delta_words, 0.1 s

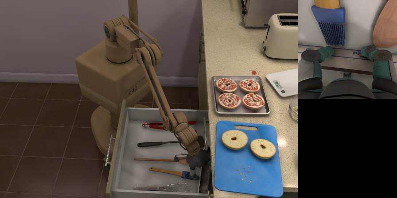R 216 1461 1079, 35 92 -17, 63 -9 77, 71, tips 0 -46 120, 40 23 119, -40 23 120. Camera 2094, -2 68 74, 100 3 0

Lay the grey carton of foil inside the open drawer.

R up 4 tipright 4 open 3t500500500i504502501m500500500
